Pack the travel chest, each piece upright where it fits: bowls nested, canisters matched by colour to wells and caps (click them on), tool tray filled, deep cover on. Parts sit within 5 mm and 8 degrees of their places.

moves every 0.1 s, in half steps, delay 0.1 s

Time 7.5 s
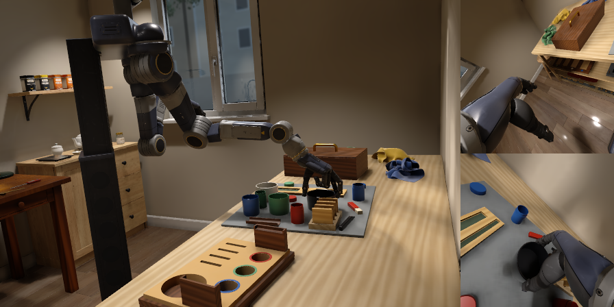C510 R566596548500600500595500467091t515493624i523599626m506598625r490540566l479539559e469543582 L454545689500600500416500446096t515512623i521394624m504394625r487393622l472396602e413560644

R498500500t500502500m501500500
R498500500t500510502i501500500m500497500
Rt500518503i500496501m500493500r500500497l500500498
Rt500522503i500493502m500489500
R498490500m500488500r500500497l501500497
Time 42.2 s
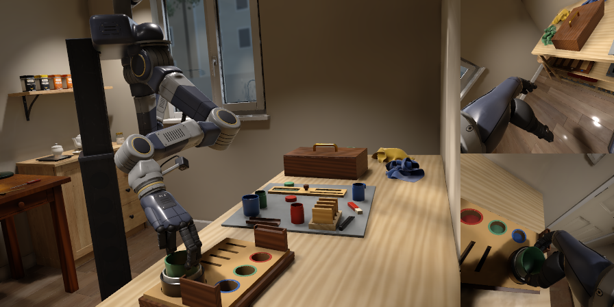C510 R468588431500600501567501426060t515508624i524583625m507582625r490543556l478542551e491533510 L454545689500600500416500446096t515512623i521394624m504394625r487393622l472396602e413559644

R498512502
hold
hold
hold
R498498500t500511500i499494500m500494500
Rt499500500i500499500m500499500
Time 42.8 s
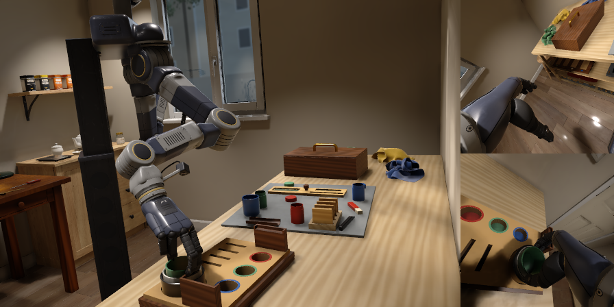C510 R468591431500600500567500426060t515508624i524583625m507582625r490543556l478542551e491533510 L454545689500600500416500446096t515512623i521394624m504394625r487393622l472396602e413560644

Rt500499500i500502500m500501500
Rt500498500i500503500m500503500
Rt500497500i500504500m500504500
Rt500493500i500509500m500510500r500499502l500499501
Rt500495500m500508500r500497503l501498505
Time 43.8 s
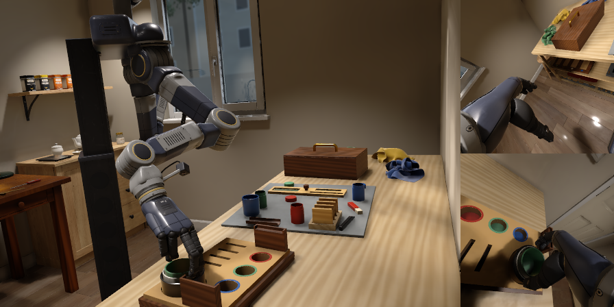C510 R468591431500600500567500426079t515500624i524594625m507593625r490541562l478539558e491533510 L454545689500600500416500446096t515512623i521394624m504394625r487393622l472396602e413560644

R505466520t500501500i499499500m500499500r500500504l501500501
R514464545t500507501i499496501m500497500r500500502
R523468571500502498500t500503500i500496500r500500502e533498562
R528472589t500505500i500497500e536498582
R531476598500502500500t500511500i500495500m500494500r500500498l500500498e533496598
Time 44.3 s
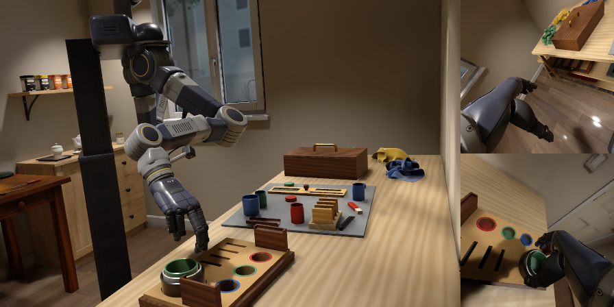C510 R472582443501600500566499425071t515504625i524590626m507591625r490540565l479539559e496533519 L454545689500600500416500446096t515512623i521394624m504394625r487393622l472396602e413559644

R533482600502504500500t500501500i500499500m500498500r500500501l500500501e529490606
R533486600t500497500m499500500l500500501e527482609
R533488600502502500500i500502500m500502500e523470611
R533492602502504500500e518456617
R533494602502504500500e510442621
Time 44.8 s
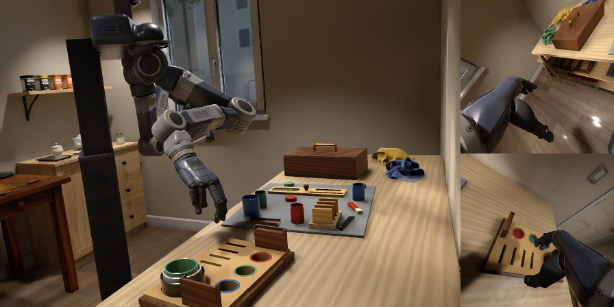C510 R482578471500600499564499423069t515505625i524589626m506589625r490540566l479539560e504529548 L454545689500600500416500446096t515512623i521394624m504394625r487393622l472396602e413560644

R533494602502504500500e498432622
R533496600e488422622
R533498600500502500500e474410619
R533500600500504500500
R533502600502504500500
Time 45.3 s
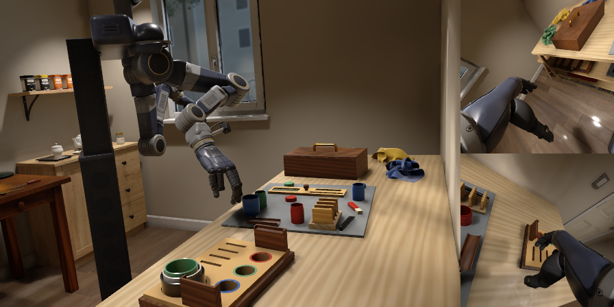C510 R492577499501600499561499421070t515504625i524589626m506589625r490540566l479539560e502509582 L454545689500600500416500446096t515512623i521394624m504394625r487393622l472396602e413560644

R533502600502504500500
R533506600
R533510600500502502500
R533514598
R533518596500502500500
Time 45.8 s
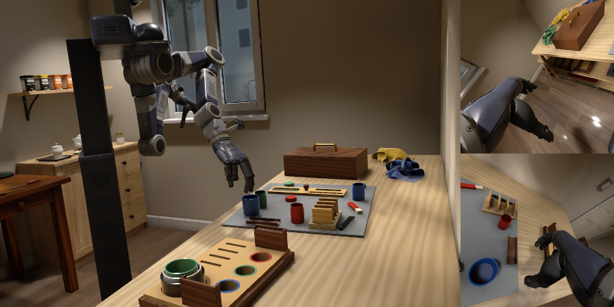C510 R502578527500600500559500419070t515504625i524589626m507589625r490540566l479539560e482483606 L454545689500600500416500446096t515512623i521394624m504394625r487393622l472396602e413560644

R528524585500504500500
R523530569
R516532547e473512513
R509528522e482526509
R504518506e494520504
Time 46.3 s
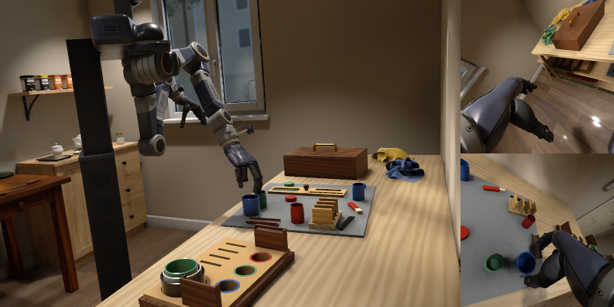C510 R509586547500600499557499418070t515504625i524589626m507589625r490540566l479539560e468477613 L454545689500600500416500446096t515512623i521394624m504394625r487393622l472396602e413559644

Re502510498
hold
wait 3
R498500498
R498502496
hold
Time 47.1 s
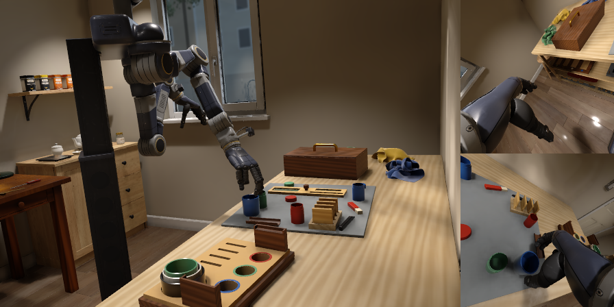C510 R509588547500600500557500418070t515504625i524589626m507589625r490540566l479539560e467480613 L454545689500600500416500446096t515512623i521394624m504394625r487393622l472396602e413559644

hold
hold
R500510498
R500520498502502500500t500502500i500498500m500496500e496526502 Le500500502
R500524498t500503500i500497500
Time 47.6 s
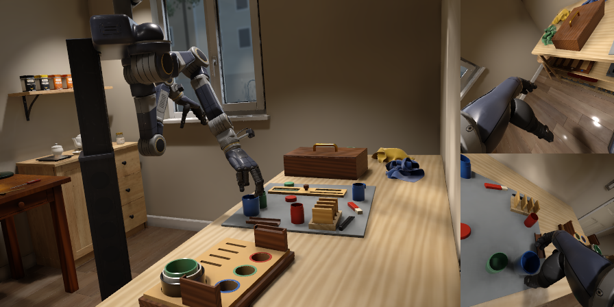C510 R509589547500600500557500418070t515504625i524589626m507589625r490540566l479539560e467481613 L454545689500600500416500446096t515512623i521394624m504394625r487393622l472396602e413559644

R498522498m500495500
R498514500t500503500i500497500m500495500
Rt500503500i500497500m500495500
R498502498i500496500m500495500
Rt500503500i500496500m500495500
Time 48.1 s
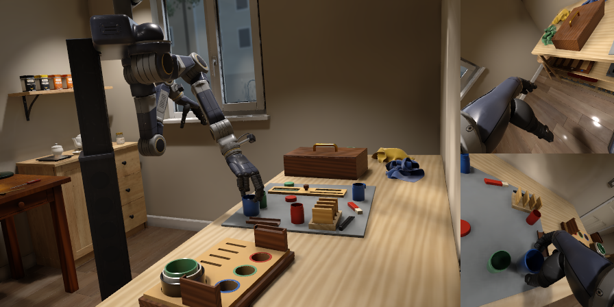C510 R509593547500600500556500417060t515508625i523585626m506581625r490540566l479539560e466486613 L454545689500600500416500446096t515512623i521394624m504394625r487393622l472396602e413559644

Rt500503500i500496500m500495500
Rt500504500i500496500m500495500
Ri500495500m500501500
Rt500499500i500495500
Ri500495500
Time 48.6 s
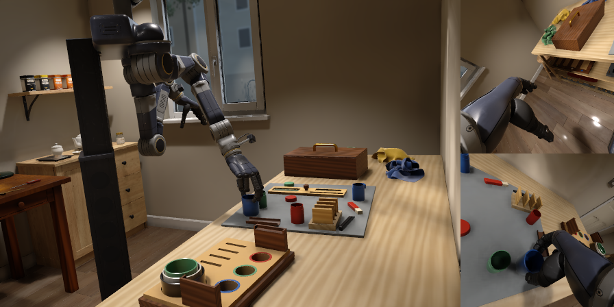C510 R509594547500600500556500417052t515511625i523578626m506578626r490540566l479539560e466487613 L454545689500600500416500446096t515512623i521394624m504394625r487393622l472396602e413559644

Rt500501500i500499500m500498500
Rt500510499i500497499m500495499r500500499l500500499
Rt501519498i499494499m500491498r500500497l500500497
Rt501522497i499490498m500490497l501500497
Rr500500497
Rt501521497i499488498m499488497r500500497l501501497
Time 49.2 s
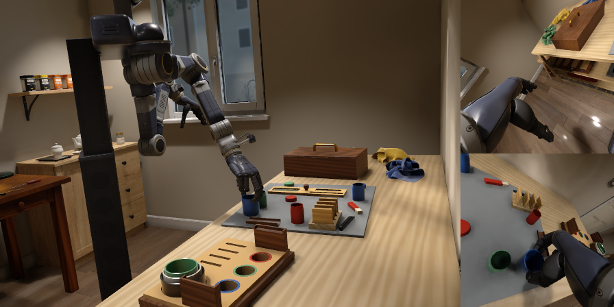C510 R509594547500600500556500417049t515513624i524577625m507577625r490540563l479539557e466487613 L454545689500600500416500446096t515512623i521394624m504394625r487393622l472396602e413559644

R498496496
R496484492r500500497
R495470486t502522496r500500497l500500498
R486458463500498500500e480504505
R477452435r500501497l500500498
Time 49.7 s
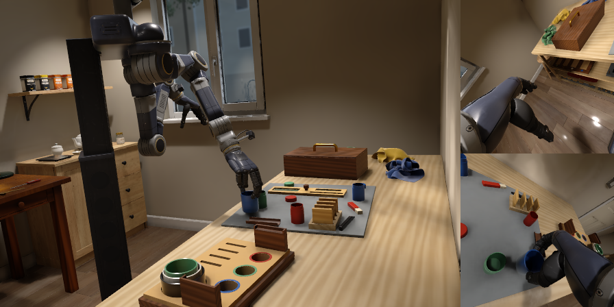C510 R508589545500600501557500418048t515513624i524576625m506576625r490540559l479540554e466485614 L454545689500600500416500446096t515512623i521394624m504394625r487393622l472396602e413559644

R468454416500498500500
R466460408
R467466404500498500500m500490498r499501499l500501499
R467470402500496500500
R467472402e533614446
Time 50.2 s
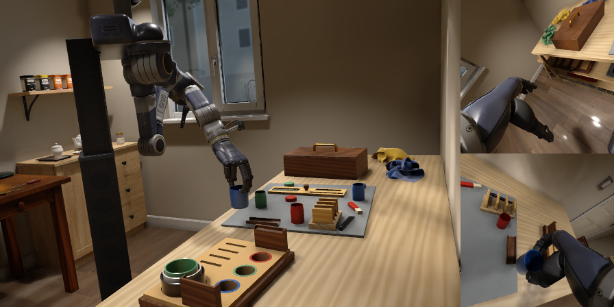C510 R500578521500600500558500419048t515513624i524576625m506576625r490542557l478541552e460504613 L454545689500600500416500446096t515512623i521394624m504394625r487393622l472396602e412559644

R467476400500498498500r500501499l500501499e546614426
R465480400500496498500e545614406
R465480400500496500500e534612388
R465482400502496500500e518604373
R463484400e495594364
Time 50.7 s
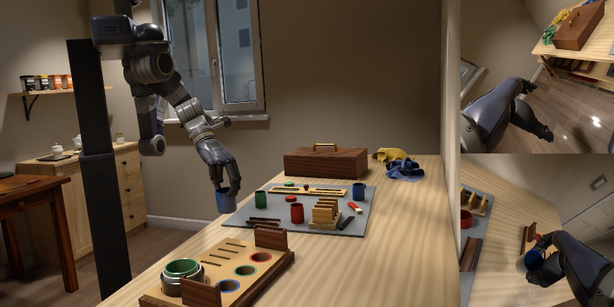C510 R491572493500600500561500421048t515513624i524576625m506576625r490542556l478542551e470536590 L454545689500600500416500446096t515512623i521394624m504394625r487393622l472396602e413560645

R463486402500496498500e465584362
R465488406
R471492429498498500500
R480496455e441524435
R486496467500500500500e478510457
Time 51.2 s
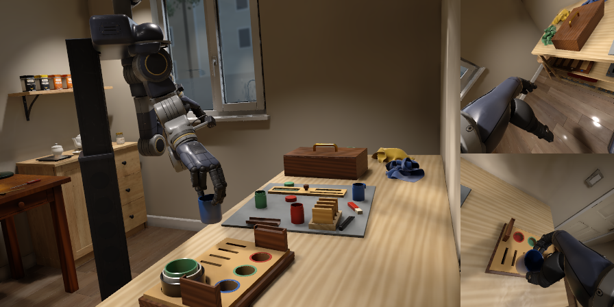C510 R482569470500600500564500423048t515513624i524576625m506576625r490543556l478542551e458557554 L454545689500600500416500446096t515512623i521394624m504394625r487393622l472396602e413559644

R487498469
R488496465
R486496459498498498500e574482466
R477498437e591470438
R468498414500498500500
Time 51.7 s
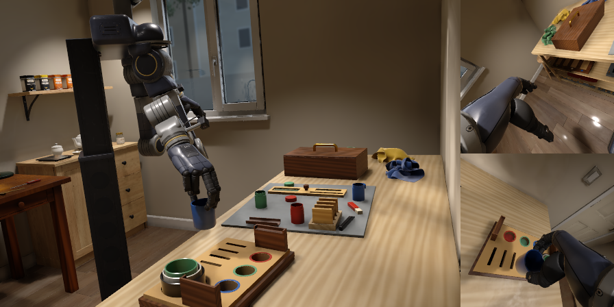C510 R479569460500600501565500424048t515513624i524576625m506576625r490543556l478542551e465556544 L454545689500600500416500446096t515512623i521394624m504394625r487393622l472396602e413560645

R465502402
R463508402498498500500
R466514416
R471522435
R482524461
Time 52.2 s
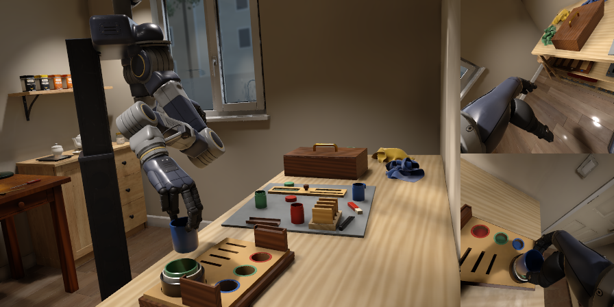C510 R470571435501600501566500425048t515513624i524576625m506576625r490543556l478542551e478547518 L454545689500600500416500446096t515512623i521394624m504394625r487393622l472396602e413560645

R491522484
R496514498
hold
hold
hold
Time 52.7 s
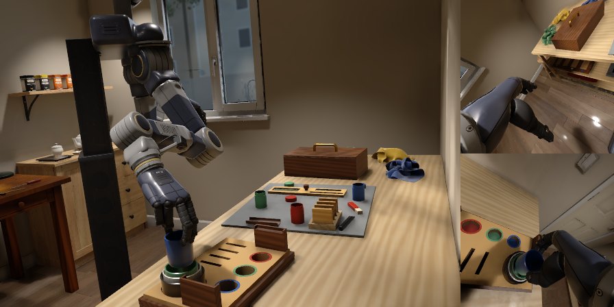C510 R468575431500600501566500425048t515513624i524576625m506576625r490543556l478542551e477546515 L454545689500600500416500446096t515512623i521394624m504394625r487393622l472396602e413560645

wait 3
R498498502
R498498502500498500500
hold
R498498502500500500500
hold
R498500500
R498502498
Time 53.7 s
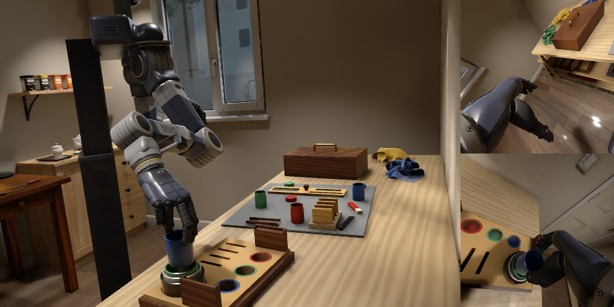C510 R468575431500600500566500425048t515513624i524576625m506576625r490543556l478542551e477546515 L454545689500600500416500446096t515512623i521394624m504394625r487393622l472396602e413560645

R496504498
R496508498
R498514502
R500520504498500502500
R500524504496500502500
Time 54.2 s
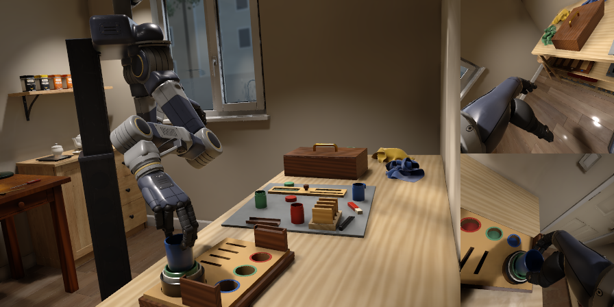C510 R468578431500600500566500425048t515513624i524576625m506576625r490543556l478542551e476546515 L454545689500600500416500446096t515512623i521394624m504394625r487393622l472396602e413560645

R498528502m501489497r500501500
R498528502
R498526502
R498522500
R498518500
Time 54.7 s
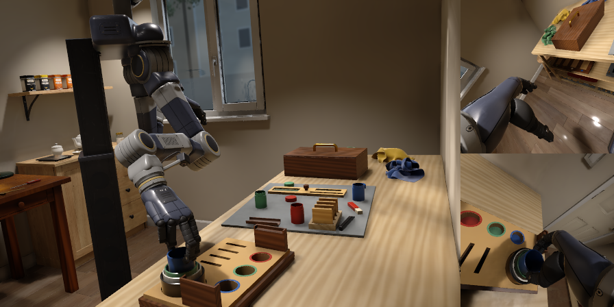C510 R468586431499600499566500425048t515513624i524576625m507576625r490543556l478542551e474549519 L454545689500600500416500446096t515512623i521394624m504394625r487393622l472396602e413560645

R498510502
hold
hold
R498498500t502517498i499491499m499491498
Rt501507499i499497499m500497499
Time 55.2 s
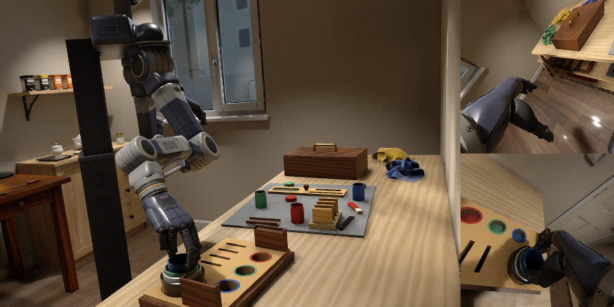C510 R468589431499600499566500425048t515513624i524576625m507576625r490543556l478542551e474550520 L454545689500600500416500446096t515512623i521394624m504394625r487393622l472396602e413560645

Rt500499500i500501500m500501500
Rt499498500i500502500m501502500
Rt500497500i500503500m500503500
Rt500496500i500504500m500504500
Rt500493500i500509500m500510500r500500503l500500502
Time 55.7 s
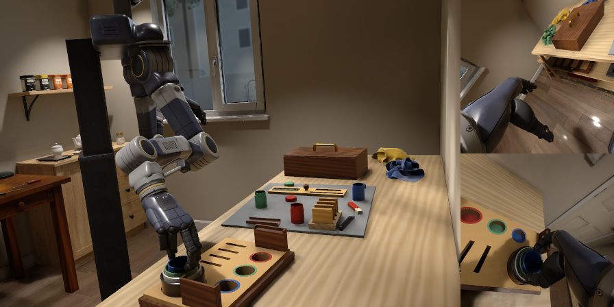C510 R468589431499600499566500425054t515509624i524579625m507579626r490543556l478542551e474549520 L454545689500600500416500446096t515512623i521394624m504394625r487393622l472396602e413560645

Rt500497500m500508500r500498506l501498505
Rr500498504l501497505
Rm499502500r500498506l500499504
R498498502r500499505l500500503
R500484504
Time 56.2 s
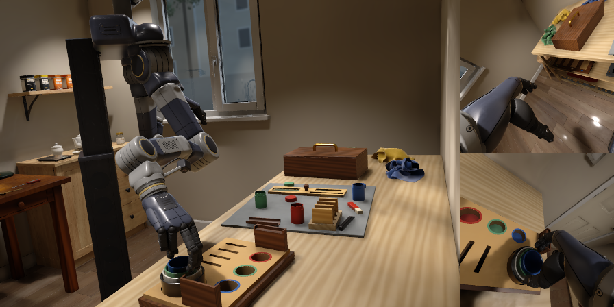C510 R468589431499600499566500425066t515506624i524587625m507587626r490541562l478540556e474549520 L454545689500600500416500446096t515512623i521394624m504394625r487393622l472396602e413560645

R506470506t500504500i500497500m500496500l501499503
R523462523500498500500t500506500i500495500m500495500r500500501
R540462544500496500500m500495500
R557468561500492500500i500499500m500499499
R569474571502492500500t500509500i500496500m500496499r500500498l500500499e493516566
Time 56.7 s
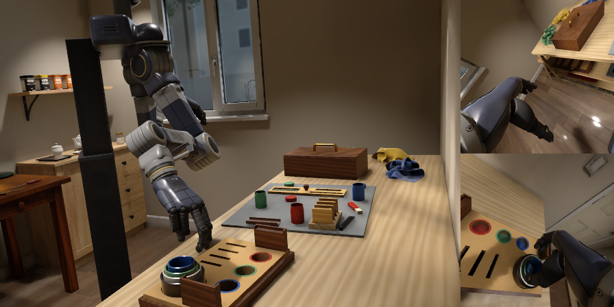C510 R475580438499600498568499427057t515511624i524582625m506583626r490540566l479539560e475550524 L454545689500600500416500446096t515512623i521394624m504394625r487393622l472396602e413560645

R574478576502492500500t500502500i500499500m500498500r500499500l501500500e485516567
R574482576500490500500t500508500i500495500m500495500r500500498l500500499e473516563
R572484576500488498500t500497500i500501500m500501500r500500501l500500501
R572488576502488498500t500497500i500501500m500501500
R574490576502488500500
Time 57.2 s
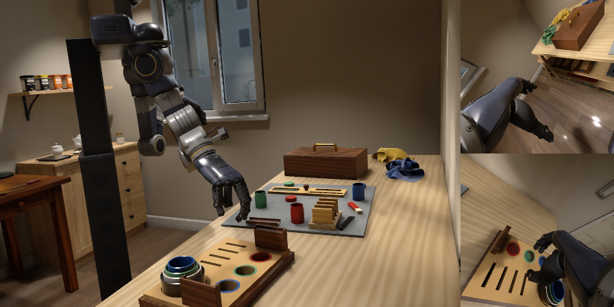C510 R497575459499600498575499434049t515516624i524580625m506580625r490540565l479539559e468555542 L454545689500600500416500446096t515512623i521394624m504394625r487393622l472396602e413559644

R576490576502488500500
R574492576502486498500
R574494576502486498500
R574494576502486500500e495500518
R574494576500484500500e507496518
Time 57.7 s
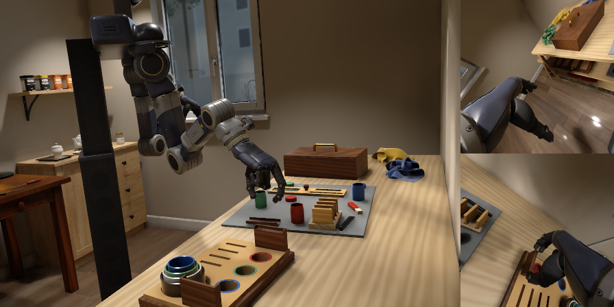C510 R518573480499600499582500443053t515513624i524581625m506581625r490540566l479539560e459558550 L454545689500600500416500446096t515512623i521394624m504394625r487393622l472396602e413559644

R576496578500484498500
R576498578502486498500
R574498576502486500500
R574498576500484500500
R576500576500484498500
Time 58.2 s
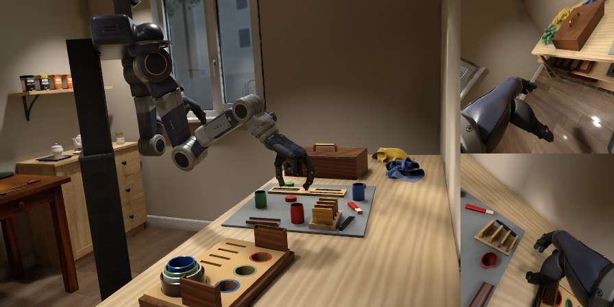C510 R540572502499600499590500456053t515513624i524581625m506581625r490540566l479539560e463556555 L454545689500600500416500446096t515512623i521394624m504394625r487393622l472396602e413559644

R576500576500486498500
R574502576500486500500
R574504576502486500500e539478528
R574504576502486498500e539476528
R574506576500486498500e537474524
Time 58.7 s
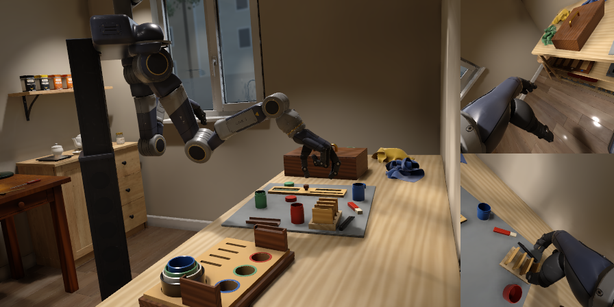C510 R562573523499600500595501469053t515513624i524581625m506581625r490540566l479539560e472551561 L454545689500600500416500446096t515512623i521394624m504394625r487393622l472396602e413560644

R574508574500488498500
R574510574500490498500
R574514574500490498500
R574516574500490498500
R573522572500490498500
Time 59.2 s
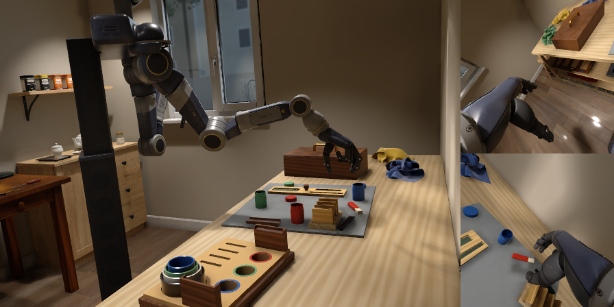C510 R584577544500600500598500480053t515513624i524581625m506581625r490540566l479539560e483543566 L454545689500600500416500446096t515512623i521394624m504394625r487393622l472396602e412559644

R569528569500492498500
R557534559500494498500
R544538544502494498500
R525536525
R509528510
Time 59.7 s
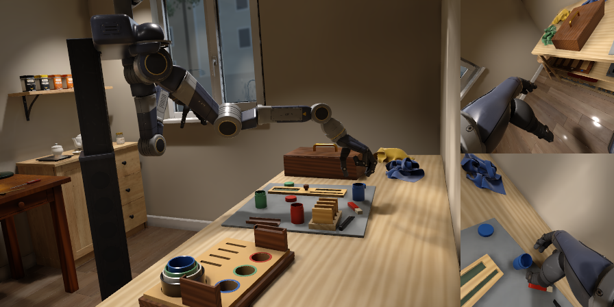C510 R600586561499600500599501487053t515513624i524581625m506581625r490540566l479539560e495533566 L454545689500600500416500446096t515512623i521394624m504394625r487393622l472396602e412559644

R502514502
R498504498
R496500498500500500500
hold
hold
hold
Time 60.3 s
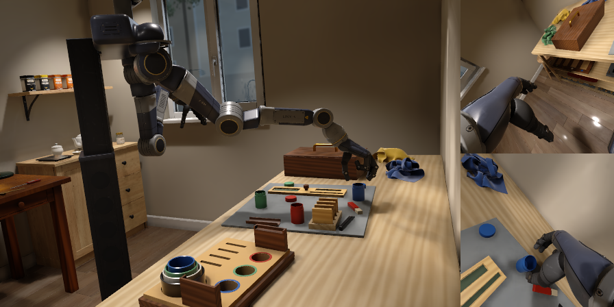C510 R601589562500600500599500487053t515513624i524581625m506581625r490540566l479539560e497532565 L454545689500600500416500446096t515512623i521394624m504394625r487393622l472396602e412559644

R498498498
R498498496
hold
hold
R498508500
R496518500
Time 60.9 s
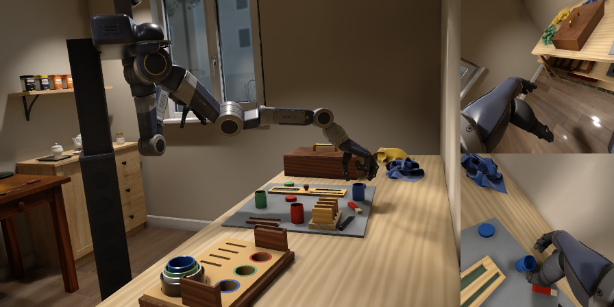C510 R601589561500600500599500487053t515513624i524581625m506581625r490540566l479539560e497532565 L454545689500600500416500446096t515512623i521394624m504394625r487393622l472396602e412559644

R496524500
R496528500t500504500i500496500m500496500
R498524498i500498500m500498500l500500499
R498518498t500510499i500496499m500496499r500500498l500500498
R498508500t500504500i500495500m500495500r499500500l501500500
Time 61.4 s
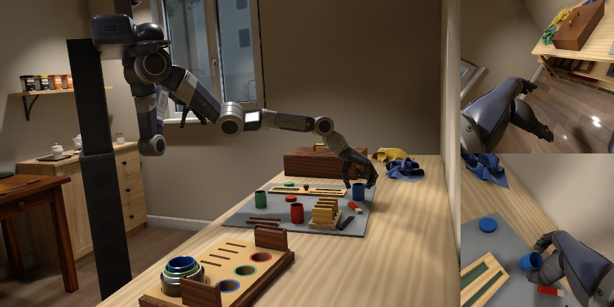C510 R601596561500600500599500487048t515516624i524579625m506578625r490540566l478539560e498532563 L454545689500600500416500446096t515512623i521394624m504394625r487393622l472396602e412559644

Rt500504500i500495500r500500501l500500501
R498500500t500502501m500496501r500500501
Rt500503500i500495500m500496500
R498500498t500504500i500495500m500495500
Rt499500500i500495500m500498500
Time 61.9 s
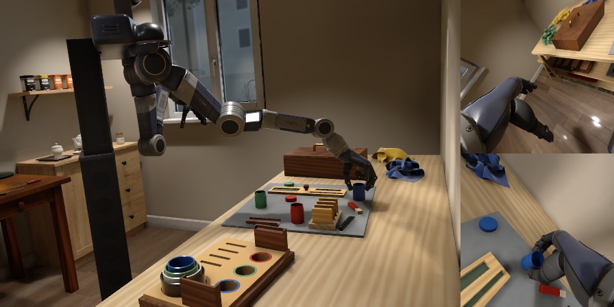C510 R601597561500600500599500487036t515521625i524572625m506573625r490540566l478539560e498532562 L454545689500600500416500446096t515512623i521394624m504394625r487393622l472396602e412559644

R496498498500498500500t500502500i500499500
Rt500510498i499497499m500496499r500500498l501500498
Rt502518496i499494499m500493498r500500497
R498496500t502521495i499491498m500491497l501501497
R498482500m500490497r500500497l501500497
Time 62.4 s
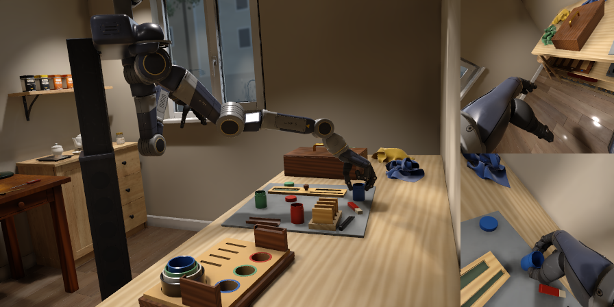C510 R601597561500600500599500488033t515523624i524570625m506572626r490540564l479539558e498532562 L454545689500600500416500446096t515512623i521394624m504394625r487393622l472396602e412559644

R494466496500502498500t501520494i499489497m500488496r500500497
R481454481r500500497l500500498
R466448462500504498500t501520495r500500497l500500498e469524521
R451452444500506498500
R437460429498508498500t502520495r500501497l500501498
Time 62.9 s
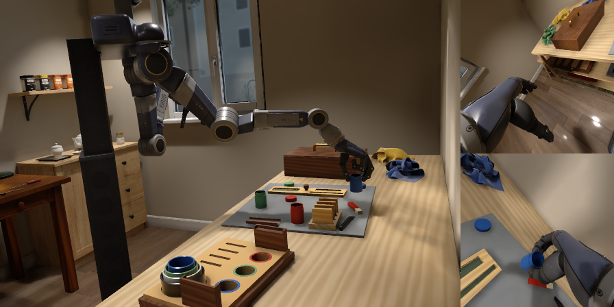C510 R596587555502600500599498485032t515523624i524569625m507571625r490540560l479539555e493536566 L454545689500600500416500446096t515512623i521394624m504394625r487393622l472396602e412559644

R434468423498510498500
R432472421500510498500
R432476419500510498500i498491498m499490497r500501498l500501498
R432480419500512498500
R430482418498514498500
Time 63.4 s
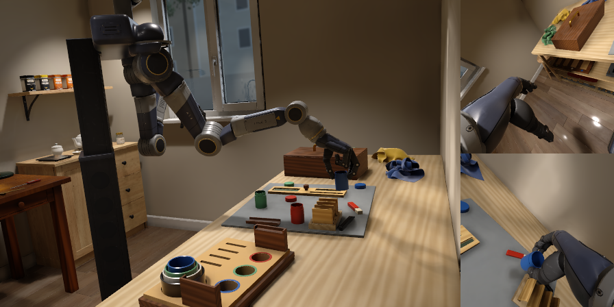C510 R578579534505600499597495476032t515523624i524569625m506571625r490541557l478541552e479547564 L454545689500600500416500446096t515512623i521394624m504394625r487393622l472396602e413559644

R430484418498514498500r499501499l500501499
R432484419498514496500e469518484
R432486419498514496500
R430488420498514496500
R430490418498514496500
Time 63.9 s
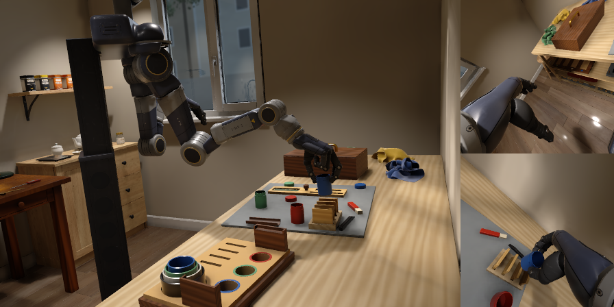C510 R559575511509600496593491463032t515523624i523570625m506571625r490542556l478542551e469553559 L454545689500600500416500446096t515512623i521394624m504394625r487393622l472396602e413559644

R430492418498514496500
R430492420498514496500
R430494420498516496500
R432494419498516496500
R432496419498514496500
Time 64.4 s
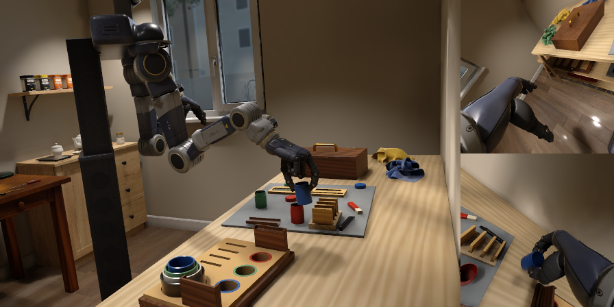C510 R540573489512599493586486451032t515523624i523570625m506571625r490542556l478542551e460557552 L454545689500600500416500446096t515512623i521394624m504394625r487393622l472396602e413559644

R430498420498514498500
R430498420496516496500e502500492
R430500420496514496500
R432502421496514498500
R432504419496514498500
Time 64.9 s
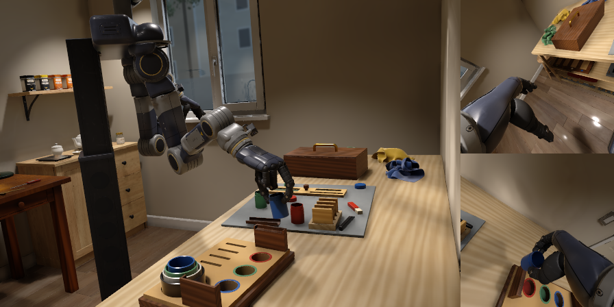C510 R521572466514598489578482440032t515523624i523570625m506571625r490542556l478542551e459558549 L454545689500600500416500446096t515512623i521394624m504394625r487393622l472396602e413559644

R432506421496512496500
R430510420496512496500
R430514420498512498500
R432518421498510498500
R436524425496510498500
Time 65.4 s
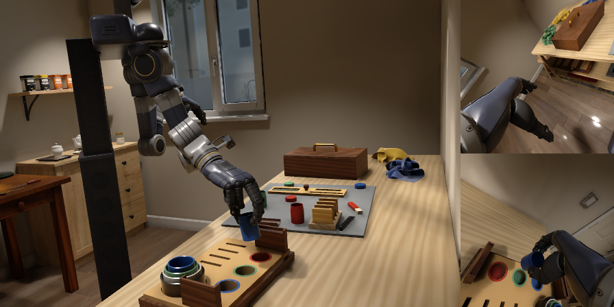C510 R502576444516598485570478432032t515523624i523570625m506571625r490542556l478542551e468555541 L454545689500600500416500446096t515512623i521394624m504394625r487393622l472396602e413559644

R439534431496508498500
R453542446498506498500
R468546464498506500500
R483540485e500498494
R494526498
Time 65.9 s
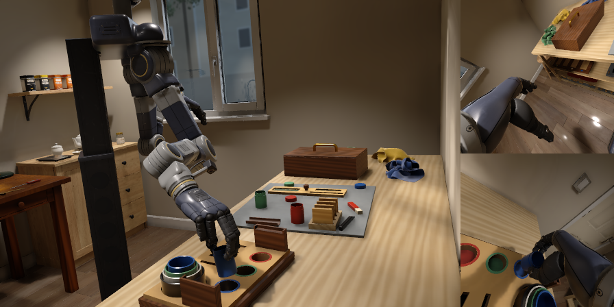C510 R489587429516597483565476428032t515523624i523570625m506571625r490542556l478542551e472553530 L454545689500600500416500446096t515512623i521394624m504394625r487393622l472396602e413559644

R500512502
R498504502
hold
hold
R496498502498500498500
R496498504496500498500
